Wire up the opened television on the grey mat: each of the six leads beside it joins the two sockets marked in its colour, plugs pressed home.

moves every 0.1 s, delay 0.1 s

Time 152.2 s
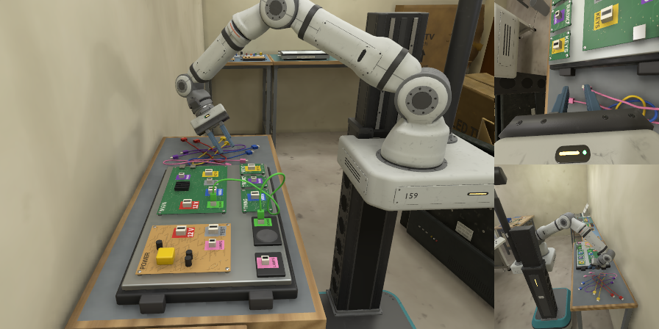C525 R483604507550578462414550491029e522505497

R500498499522528487500
R500498500522529488500
R500498500522529488500
R500498500522529489500
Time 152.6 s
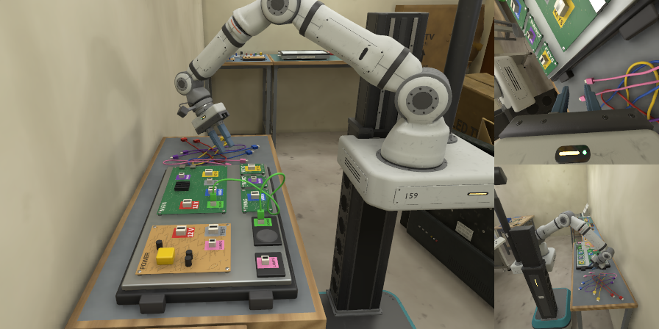C525 R484604507549581467433559545029e523502495

R500499500522529489500
R500499500522529490500
R500499500522530490500
R500499500522530491500
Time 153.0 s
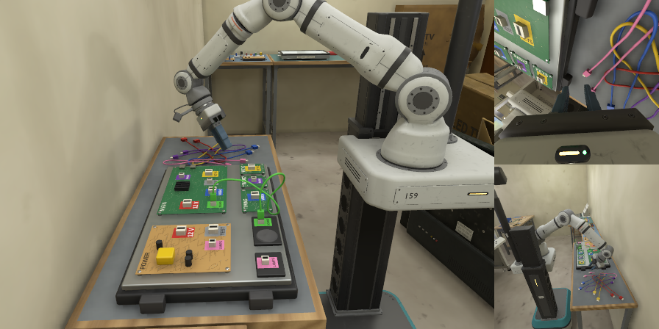C525 R483603507549583473470545584029e523500493

R500500500522530491500
R500500500522531491500
R500500500521531492500
R500500500521530493500
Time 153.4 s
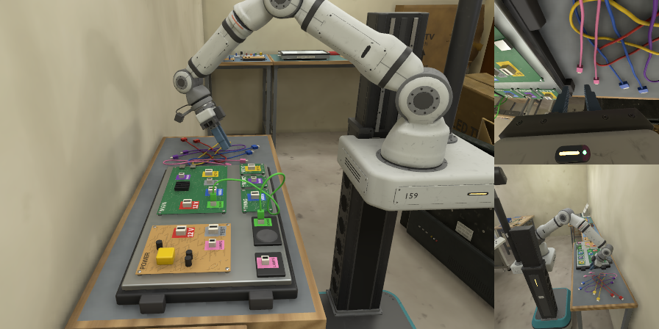C525 R483603507549585478518515597029e524498491

R500500500522531493500
R500500499522531494500
R500500500521531494500
R500500500521531495500
